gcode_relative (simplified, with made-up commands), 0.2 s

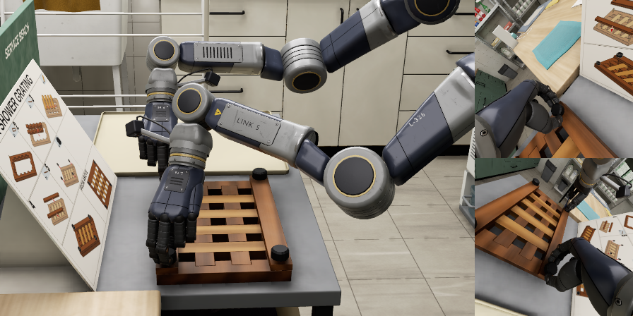R 601 -152 932, 0 0 -100, 6 100 0, 25, tips 15 26 125, 24 66 125, 6 67 125, -10 40 66, -21 39 60. L 600 151 935, 0 0 -100, -34 -94 0, 25, tips 15 -27 124, 24 -68 125, 6 -67 125, -10 -41 66, -21 -39 60. Base. Camera 580 1158 1545, -8 -91 -41, -100 8 2

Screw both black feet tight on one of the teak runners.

T1 G91 G1 X0.3 Y0.1 Z-0.3 A0.0 B0.1 C-2.3 S9.7
T1 M100 (thumb) 0.1 4.2 -1.7
T1 M100 (index) -0.9 -0.1 -0.8
T1 M100 (middle) 0.0 0.0 -0.8
T1 M100 (ring) 0.0 0.0 -1.6
T1 M100 (little) -0.2 0.0 -2.1
T2 G91 G1 X0.6 Y0.3 Z-0.5 A0.0 B0.0 C-2.4 S9.8
T2 M100 (thumb) 1.1 -3.6 -0.8
T2 M100 (index) 0.2 0.4 -0.7
T2 M100 (middle) 0.0 -0.2 -0.7
T2 M100 (ring) 0.1 0.2 -1.0
T2 M100 (little) -0.3 -0.1 -1.0
